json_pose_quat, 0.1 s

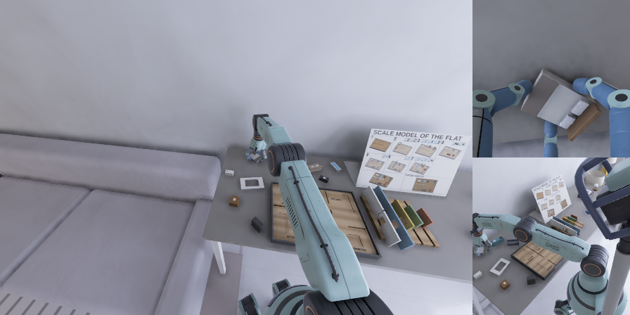R 662 -185 20, 1 -1 -100, 93 36 1, 60, tips 0 -35 147, 34 19 147, -35 20 147. Base. Camera 50 181 692, 67 -26 -69, -36 -93 0
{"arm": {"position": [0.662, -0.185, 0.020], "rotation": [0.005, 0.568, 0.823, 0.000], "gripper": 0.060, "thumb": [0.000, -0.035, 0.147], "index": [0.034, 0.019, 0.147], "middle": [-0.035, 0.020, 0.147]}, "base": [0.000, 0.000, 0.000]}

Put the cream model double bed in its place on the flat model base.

{"arm": {"gripper": 0.043, "thumb": [0.000, -0.028, 0.144], "index": [0.020, 0.012, 0.143], "middle": [-0.020, 0.012, 0.143]}}
